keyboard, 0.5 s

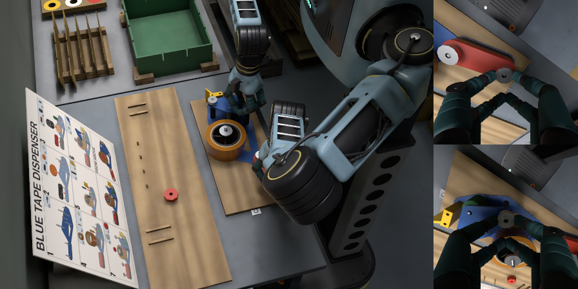R 60 973 869, -6 100 -6, 73 0 -68, 18, tips 18 -17 130, 19 18 131, -19 5 126, -19 -6 127. L 125 996 653, -6 100 -6, 74 0 -67, 18, tips 18 15 132, 19 -19 131, -19 -6 127, -19 5 127. Base. Camera 1063, -1 79 61, 100 1 0

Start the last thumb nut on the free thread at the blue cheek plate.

R> a1 w4 e13 x15 thumb 1 -1 1 index -1 0 -1 L> a2 w3 e13 x15
